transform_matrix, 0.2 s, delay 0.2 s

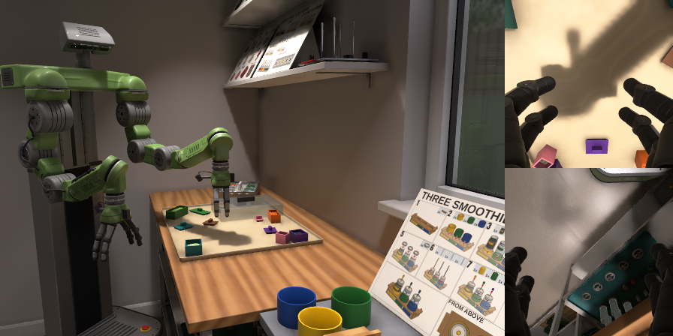R 400 -230 36, 0 0 -100, 0 100 0, 126, tips 18 -74 147, 18 74 147, -18 74 147, -18 -74 147. L 588 87 106, -1 1 -100, -56 83 1, 71, tips 19 44 146, 18 -43 146, -18 -44 146, -18 44 146. Base. Camera 1322 -1078 480, -45 88 -16, 89 46 -1
right matrix: -1.000 0.000 -0.001 0.400 0.000 1.000 0.000 -0.230 0.001 0.000 -1.000 0.036; gripper: 0.126; thumb: 0.018 -0.074 0.147; index: 0.018 0.074 0.147; middle: -0.018 0.074 0.147; ring: -0.018 -0.074 0.147
left matrix: -0.832 -0.555 -0.015 0.588 -0.555 0.832 0.008 0.087 0.008 0.015 -1.000 0.106; gripper: 0.071; thumb: 0.019 0.044 0.146; index: 0.018 -0.043 0.146; middle: -0.018 -0.044 0.146; ring: -0.018 0.044 0.146
base: 0.000 0.000 0.000

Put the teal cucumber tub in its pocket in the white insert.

right matrix: -1.000 0.000 -0.002 0.400 0.000 1.000 0.000 -0.230 0.002 0.000 -1.000 0.036
left matrix: -0.803 -0.596 -0.008 0.597 -0.596 0.803 0.006 0.068 0.003 0.010 -1.000 0.106; gripper: 0.072; index: 0.018 -0.044 0.146; ring: -0.018 0.043 0.146
